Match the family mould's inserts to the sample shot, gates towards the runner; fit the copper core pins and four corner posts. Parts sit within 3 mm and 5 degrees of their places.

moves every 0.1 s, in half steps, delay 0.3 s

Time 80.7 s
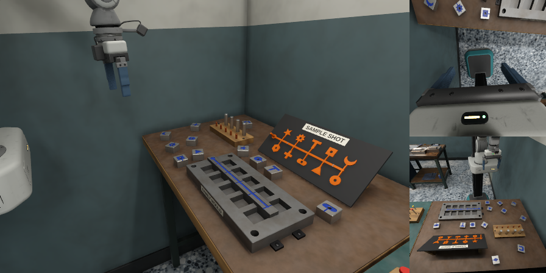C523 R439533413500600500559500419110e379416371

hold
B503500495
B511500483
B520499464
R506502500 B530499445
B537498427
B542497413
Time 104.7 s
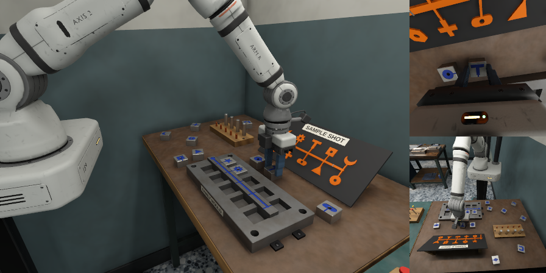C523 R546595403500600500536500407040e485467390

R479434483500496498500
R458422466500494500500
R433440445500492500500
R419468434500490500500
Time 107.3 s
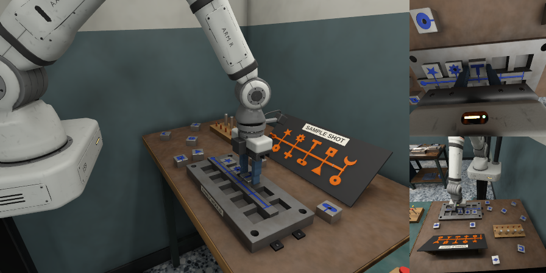C523 R526590386500600500545500411040e477453381

R498528500
hold
hold
R498514500
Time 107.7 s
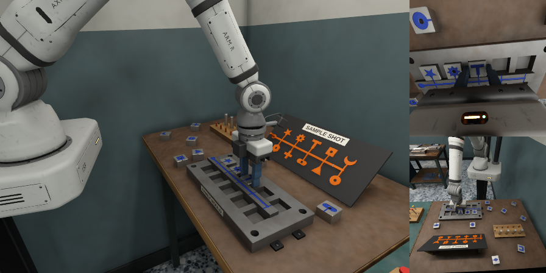C523 R526591386500600500545500411040e477453381

R498500500
R498498500
R498500500500500500510
R498500500500500500506
hold
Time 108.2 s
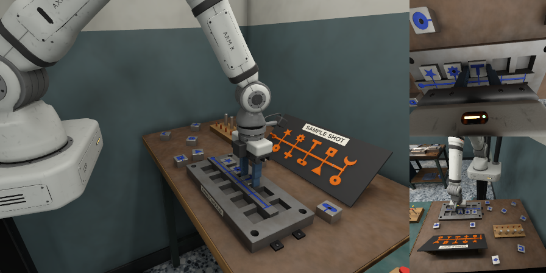C523 R526591386500600500545500411040e476453381

hold
R500496500
R500482500
R500468500500500500505
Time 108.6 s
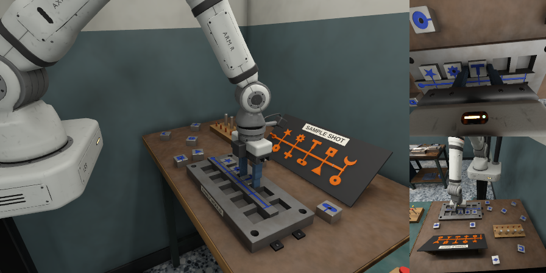C523 R526591386500600500545500411046e477453381

R496468502500498500500
R490478507500492500500
R473490521500476500500
R452496537500458500500
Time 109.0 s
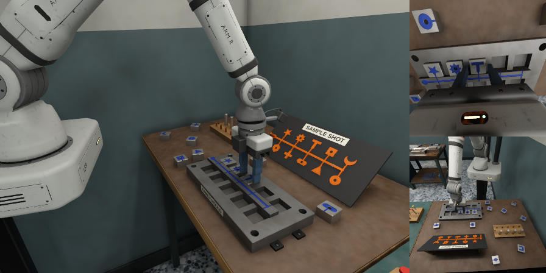C523 R525586386500600500545500411049e474450381

R429498554500438500500
R413500567500424500500
R406500573500418500500
R404500573500416500500
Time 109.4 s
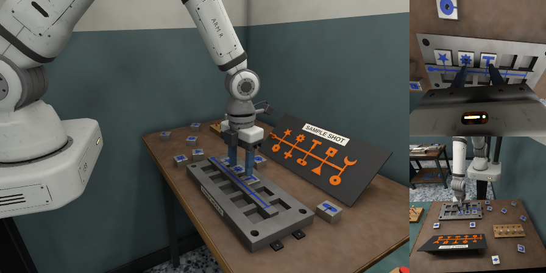C523 R516585393500600500569500427051e469445385

R404500573500416500500
R404500573500416500500
R406500571500416500500
R411500569500422502500
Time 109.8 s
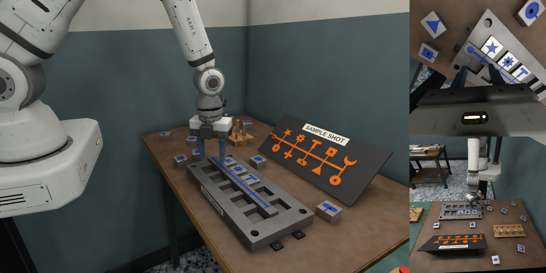C523 R496585409501600500598499480051e461440396

R429504554500438502500
R450510539500456500500
R475516519500476500500
R490520507
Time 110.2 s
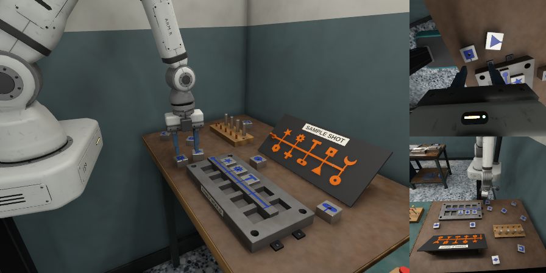C523 R478585422500600500594500535051e453438407

R498514502
R500506500
hold
hold
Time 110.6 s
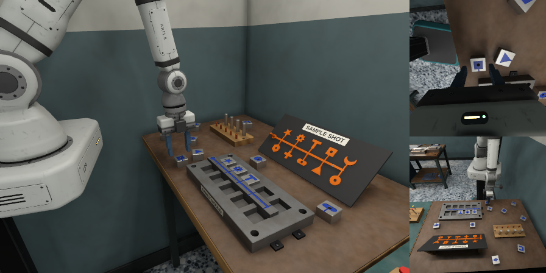C523 R474588425500600500589500545051e453440411

R502510500
R502520502
R500524502
R500522500
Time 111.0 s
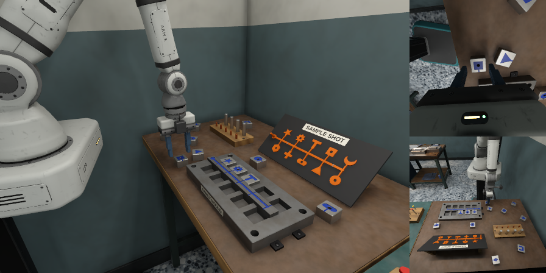C523 R474589425500600500590500544051e454440411

R500516500
R500510500500498500460
R500504500500498500460
R500502500500500500460
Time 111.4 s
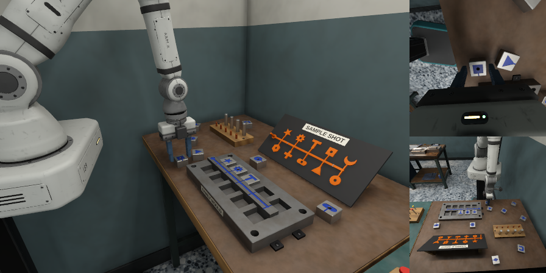C523 R475594425500600500590500544051e457444413

R500500500500502500460
R500500500500500500490
R500500500500500500490
R500496500500500500490
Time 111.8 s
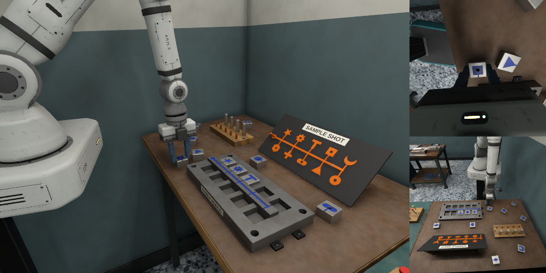C523 R475594425500600500590500545040e458445413

R502482498500502500500
R508464492500506500500
R525440475500520500500
R546426458500536500500
R569440438500554500500
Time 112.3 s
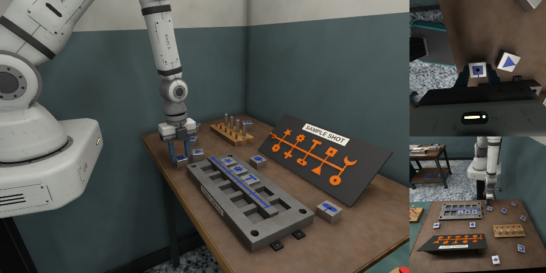C523 R475592425500600500590500544040e456442411

R582466426500564500500
R590488421500568500500
R592496419500570500500
R590498419500572500500
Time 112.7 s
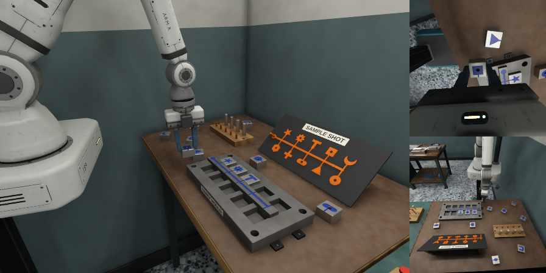C523 R486580415500600500599500515040e454435398

R590500419500572500500
R590500419498570498500
R590500419498570500500
R588498421500570500500
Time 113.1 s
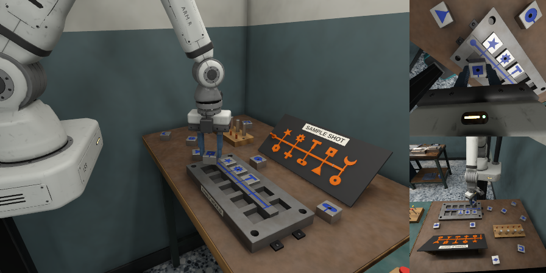C523 R503579400499600501596501471040e460438389

R584500426500566500500
R567504438500552498500
R546508458500536498500
R523514479500520500500
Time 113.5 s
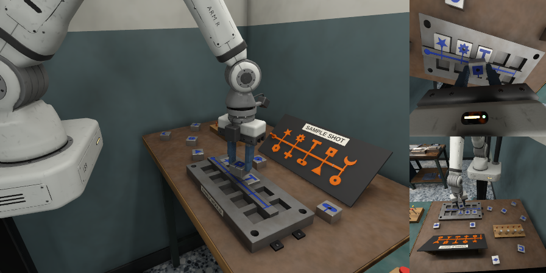C523 R521579383499600501569501427040e469444379

R508518494
R502512500
hold
hold
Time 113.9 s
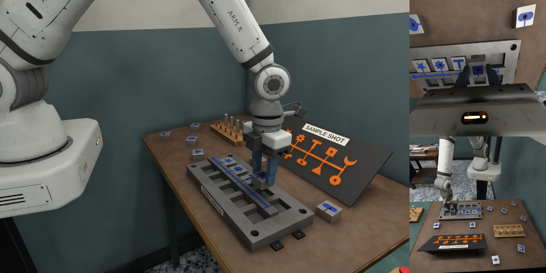C523 R532582374500600501545501411040e475450373

hold
hold
R498498502
hold
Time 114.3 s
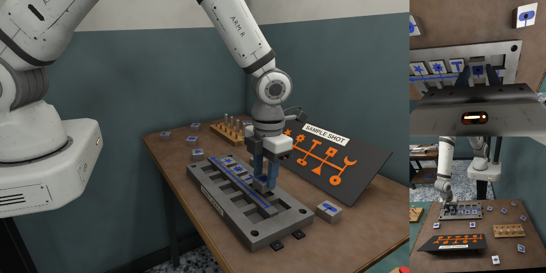C523 R532583374500600501545501411040e475451373

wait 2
R500502500
R502506500
R500512500
R496516498
